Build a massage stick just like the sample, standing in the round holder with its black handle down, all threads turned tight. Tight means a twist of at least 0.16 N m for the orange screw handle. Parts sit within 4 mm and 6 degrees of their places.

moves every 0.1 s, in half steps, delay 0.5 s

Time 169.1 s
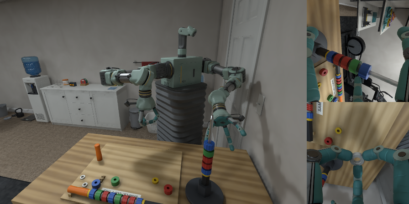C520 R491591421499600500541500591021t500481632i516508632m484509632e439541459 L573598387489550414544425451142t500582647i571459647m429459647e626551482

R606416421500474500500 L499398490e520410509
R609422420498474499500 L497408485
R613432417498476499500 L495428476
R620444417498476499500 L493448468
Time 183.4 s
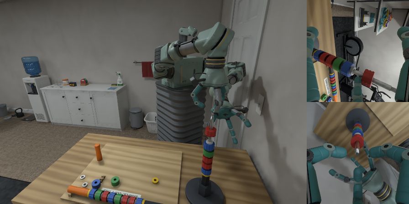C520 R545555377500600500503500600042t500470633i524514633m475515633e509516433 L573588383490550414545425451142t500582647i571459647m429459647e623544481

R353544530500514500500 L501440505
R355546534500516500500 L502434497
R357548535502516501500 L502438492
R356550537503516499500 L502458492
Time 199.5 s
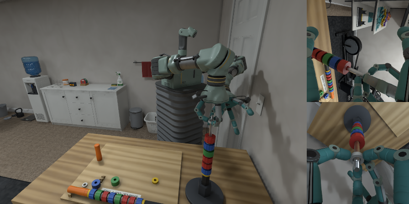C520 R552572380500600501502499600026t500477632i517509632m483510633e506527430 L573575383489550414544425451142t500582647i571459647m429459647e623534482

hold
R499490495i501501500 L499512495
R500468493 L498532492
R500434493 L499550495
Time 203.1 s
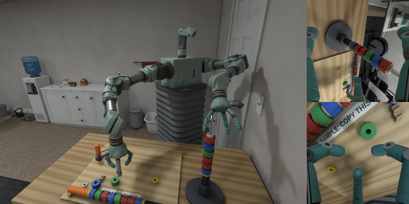C520 R452642397500600501481499598052t500467634i530517635m470517636e441556456 L575594401492578437541445427142t500582647i571459647m429459647e626532483

hold
hold
hold
R496502495 L500500493
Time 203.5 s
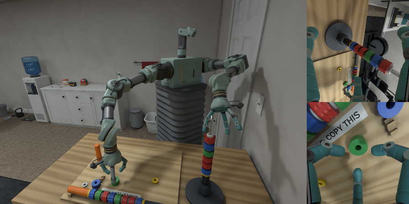C520 R445652399500600500481500598052t500467634i530517635m470517636e442559456 L575594401492578437541445427142t500582647i571459647m429459647e627532483

hold
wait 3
R497524494
R497542494501500498500 L499502495
R497560494
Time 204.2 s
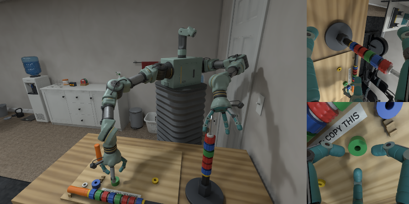C520 R445651399499600500481500598052t500467634i530517635m470517636e442559456 L575593401492578437541445427142t500582647i571459647m429459647e627532483

R495562493t500505499i496498498m503498497
R496554491t500506498m504498497
R495540493i496498498
R495528493t500501499i497499499m503498499
R495518493i495497499m505497500
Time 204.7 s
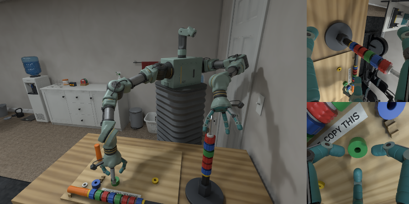C520 R445654399500600500481500598052t500467634i530517635m470517636e443560456 L575593401492578437541445427142t500582647i571459647m429459647e627532483

Ri495497500
R497510494t500505501i495497500m505497500
Ri500500499m500500499
Rt500500499i498499499m502499499
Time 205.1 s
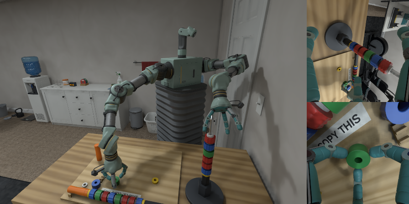C520 R445662398500600500481500598043t500472632i526515633m474515633e446565453 L575593401492578437541445427142t500582647i571459647m429459647e627532483

Rt500501498i495497497m505497497
Rt500504497i491495496m508495496
R497494494t500506497i490495495m510495495
R497472494
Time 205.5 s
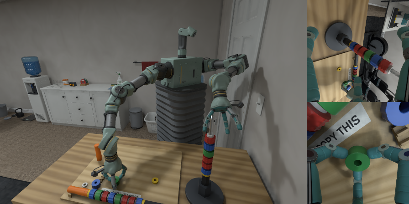C520 R445663398500600500481500598037t500474633i523513633m477513633e447566453 L575593402493577437541445427142t500582647i571459647m429459647e627532483

R504440493i491496496m509496496
R516408493
R537386489500502500500
R559378486500504500500
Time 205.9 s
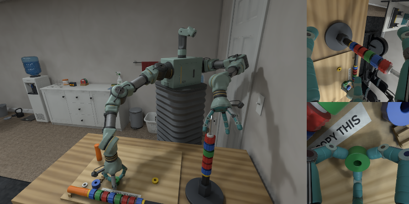C520 R445663398500600500481500598035t500473632i522512632m478512632e447567453 L575593401492578437541445427142t500582647i571459647m429459647e627532483

R577378482
R588382480503506499500
R594384478503506499500e494458499
R596386477503508499500
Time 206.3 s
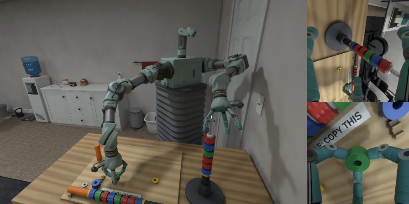C520 R446653398500600500481500598035t500474632i522512632m478512632e444562455 L575593401492578437541445427142t500582647i571459647m429459647e627532483

R598388478
R600388479500508500500
R600388479500508500500
R601388478500508500500
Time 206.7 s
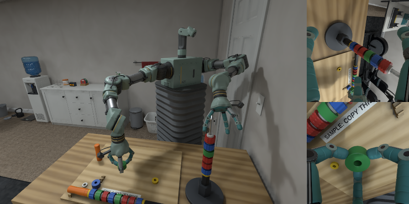C520 R460632396500600500483500599035t500474632i522512632m478512632e441553457 L575593401493578437541445427142t500582647i571459647m429459647e627532483

R601388478503506499500
R601388478503506499500
R601388478500508500500
R601388478500508500500
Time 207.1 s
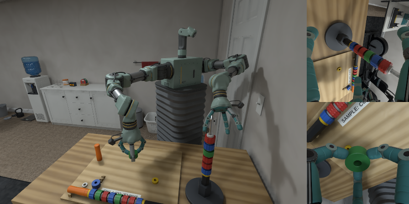C520 R475614393500600500487500599035t500474632i522512632m478512632e444548453 L575593401493578437541445427142t500582647i571459647m429459647e627532483

R601388478500508500500
R601388478500506500500
R601388478502506501500
R603388479500506500500
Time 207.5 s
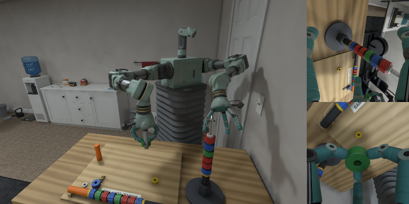C520 R491596390500600500491500600035t500474632i522512632m478512632e453542446 L575593401493578437541445427142t500582647i571459647m429459647e626532483

R605392478500508500500
R611398476501508498500
R619412474
R629428473500506500500
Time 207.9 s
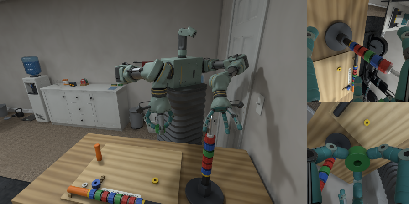C520 R507578388500600500495500600035t500474632i522512632m478512632e464533439 L575593401493578437541445427142t500582647i571459647m429459647e626532483

R632454472500504500500
R629482473500504500500
R612508475
R591526479500502500500
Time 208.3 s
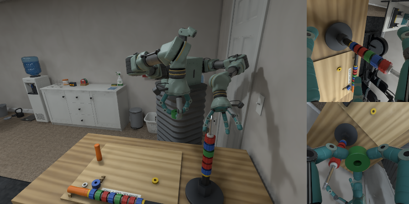C520 R521564385500600500499500600035t500474632i522512632m478512632e476525436 L575593401493578437541445427142t500582647i571459647m429459647e626532483

R562530481
R535522488
R514512492
hold
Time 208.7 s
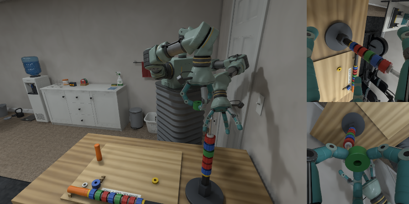C520 R541556382500600500501500600035t500474632i522512632m478512632e497518433 L575593401492578437541445427142t500582647i571459647m429459647e626532483

hold
hold
R502510492
R503518490
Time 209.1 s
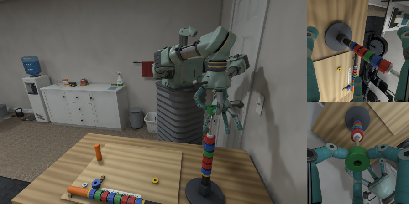C520 R552560380500600500502500600035t500474632i522512632m478512632e509520432 L575593401492578437541445427142t500582647i571459647m429459647e626532483

R503526490
R501528491
R499534495
R499540495
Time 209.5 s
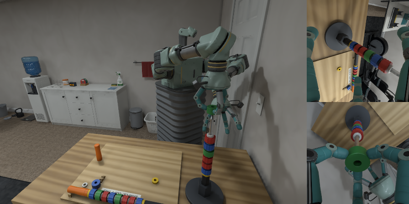C520 R552560380500600500501500600035t500474632i522512632m478512632e509520431 L575593402493577437541445427142t500582647i571459647m429459647e626532483

R499548495
R499552495
R499554495
R500554496i490497496
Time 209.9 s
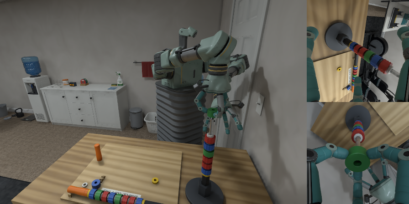C520 R552564380500600500501500600035t500474632i522512632m478512632e509523431 L575593401492578437541445427142t500582647i571459647m429459647e626532483

R501554494
R501554494t500504498i493498497m507497497
R501550494t500501499i498499499m503499499
R500544496t500499500i501500500m499500500
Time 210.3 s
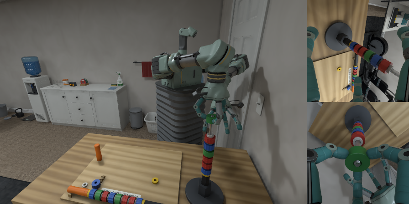C520 R552571380500600500501500600035t500474632i522512632m478512632e506527430 L575593402493578437541445427142t500582647i571459647m429459647e626532483

R499534495t500498500i502501500m498501500
R499522495t500497500i503501500m498502500
R499512495t500496500i503502499m497502499
Rt500493505i507504504m494504504
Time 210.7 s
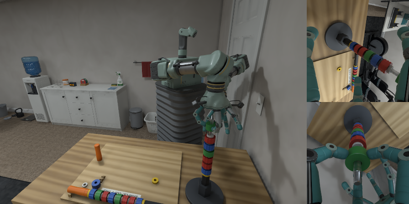C520 R552579380500600500501500600036t500474632i522513633m477513633e504532429 L575593401492578437541445427142t500582647i571459647m429459647e626532483

hold
hold
hold
hold
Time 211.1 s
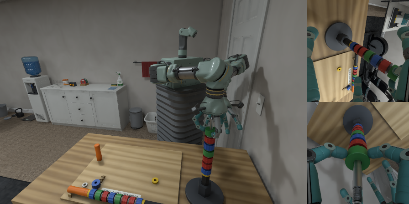C520 R552583380500600500501500600041t500471632i524513633m475514633e504534428 L575593401492578437541445427142t500582647i571459647m429459647e626532483

hold
hold
R501502494
hold
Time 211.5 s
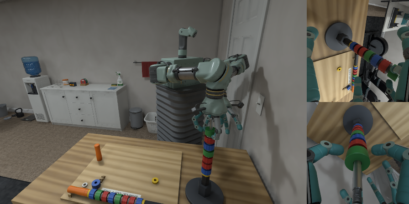C520 R552583380500600500501500600054t500465637i530517637m470517637e503535428 L575593401492578437541445427142t500582647i571459647m429459647e626532483

hold
hold
R500478493
R500450493
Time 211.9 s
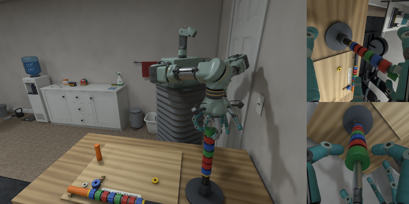C520 R552583380500600500501500600054t500464637i531517637m470517637e503535428 L575593401492578437541445427142t500582647i571459647m429459647e626532483

R500408493
R498382496t500503498i497498496m503498496
R482372499t500506496i496498496m504498496
R460386502500498500500i496498497
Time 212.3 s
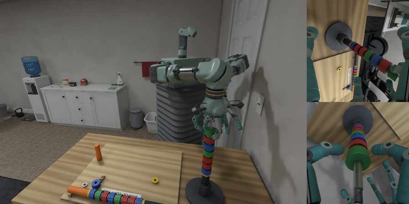C520 R552583380500600500501500600054t500464637i531517637m470517637e504535428 L575593401492578437541445427142t500582647i571459647m429459647e626532483

R420428507500496500500t500502498i496498499m503498499
R385474512502494501500m503498499
R361522512502492501500t500501500m503498500
R356552509503490499500t500502500
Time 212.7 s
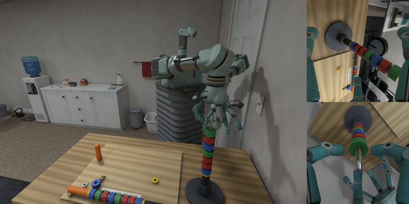C520 R552567380501600500501500600048t500468635i528516634m473516634e507524430 L575593401492578437541445427142t500582647i571459647m429459647e626532483

R366578503501490498500t500502500i499500500
R380594500501490498500t500502500
R393608493500490500500
R399616490502488501500
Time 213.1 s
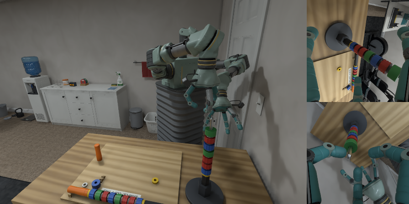C520 R537559382500600500499500600041t500470633i524514633m476514632e494519433 L575593401492578437541445427142t500582647i571459647m429459647e626532483

R403622488502488501500
R400624488502488501500
R400624488500490500500
R398622489500490500500
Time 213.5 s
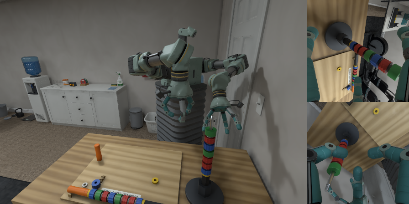C520 R517571383501600500493500600038t500473633i524514633m477513633e476527435 L575593402493577437541445427142t500582647i571459647m429459647e626532483

R397620491500488500500
R396618493500488500500
R395618494500488500500
R392616495500488500500
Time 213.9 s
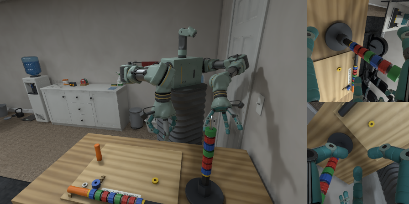C520 R504587382500600501488499599038t500473633i524514633m477513633e467535438 L575593401492578437542445427142t500582647i571459647m429459647e627532483

R387612499500488500500
R382606503500486500500
R377598509500486500500
R371590515500484500500
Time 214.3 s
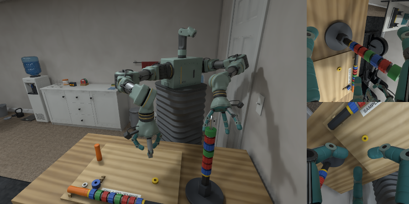C520 R488606382500600501482499598038t500473633i524514633m477513633e459544441 L575593402493578437541445427142t500582647i571459647m429459647e626532483

R365580521500484500500
R362568531500484500500
R357550539499484502500
R356534548499482502500
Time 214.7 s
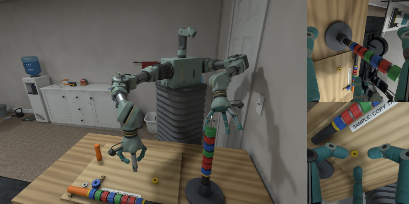C520 R471622382500600501475499597038t500473633i524514633m477513633e454551445 L575593401492578437541445427142t500582647i571459647m429459647e627532483

R355522555499482502500
R355516562500482500500
R359510568500484500500
R362506575500486500500
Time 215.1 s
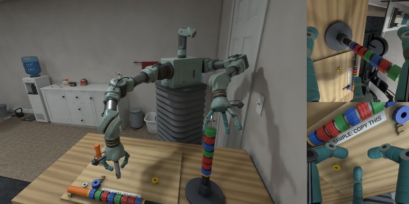C520 R448635388501600501466499594038t500473633i524514633m477513633e447556451 L575593401492578437541445427142t500582647i571459647m429459647e627532483

R368502580502486501500
R371498587502488501500
R373496591502488501500
R378494591500490500500
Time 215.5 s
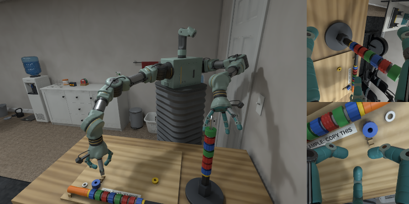C520 R429638396500600500458500591038t500473633i524514633m477513633e441556457 L575593402492578437541445427142t500582647i571459647m429459647e627532483

R394494582500492500500
R413496565500494500500
R445498540
R469502517
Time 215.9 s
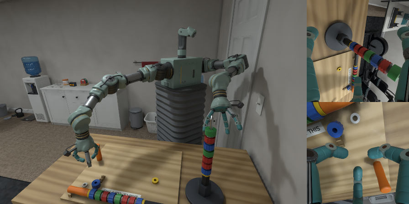C520 R409637410500600500451500587038t500473633i524514633m477513633e434554465 L575593401492578437541445427142t500582647i571459647m429459647e627532483

R485504503503498499500
hold
hold
hold
